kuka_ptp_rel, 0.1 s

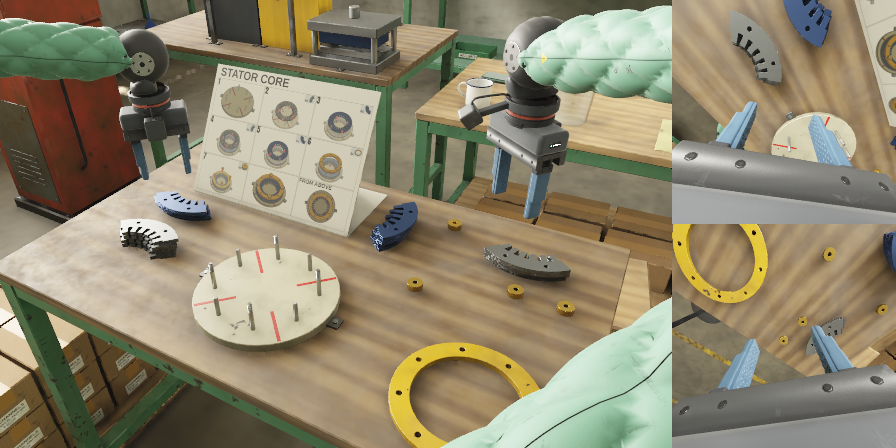R joints 129 43 -131 100 -64 75 -94, 793 -273 245, -1 0 -100, 67 74 -1, 66. L joints 122 56 -124 108 105 -79 87, 741 344 189, 0 0 -100, 65 -76 0, 66. Torso joints 631. Base. Camera 50 -356 677, 74 38 -56, 43 -90 -3

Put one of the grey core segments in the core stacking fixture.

R: PTP_REL {A1 -2.29, A2 -1.71, A3 -1.25, A4 -3.18, A5 0.27, A6 -2.24, A7 6.13}
L: PTP_REL {A1 -2.00, A2 1.33, A3 0.70, A4 -0.20, A5 -1.76, A6 0.50, A7 6.95}
SET_torso({t1 1.2})
